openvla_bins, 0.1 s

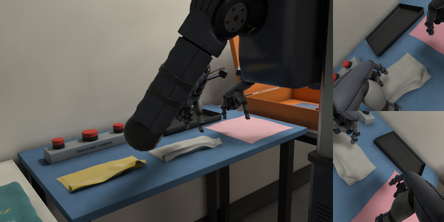R 257 18 1246, 13 98 13, -74 1 68, 56, tips 15 -2 125, 15 95 126, 6 43 74, -10 40 66, -21 39 59. L 94 55 1141, 15 98 13, 43 5 -90, 56, tips 15 1 124, 15 -95 125, 6 -44 74, -10 -40 66, -21 -39 60. Base. Camera 441, -6 -96 -26

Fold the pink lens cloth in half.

141 123 140 131 130 130 151 128 128 128 128 128 128 128 128 128 128 128 128 128 128 128 142 123 140 130 122 129 150 128 128 128 128 128 128 128 128 128 128 128 128 128 128 128 128 128 128
